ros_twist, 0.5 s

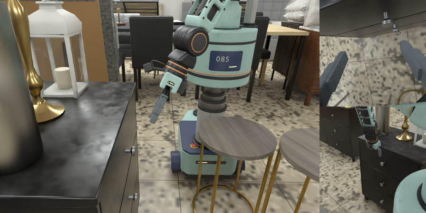R 605 -309 724, 25 -42 -87, -96 0 -27, 80. Camera 1182 -287 1023, -91 -1 -42, -1 100 1

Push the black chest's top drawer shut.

twist: {linear: {x: 0.000, y: 0.003, z: 0.002}, angular: {x: 0.00, y: 0.00, z: 0.00}}
gripper: {position: 0.080}
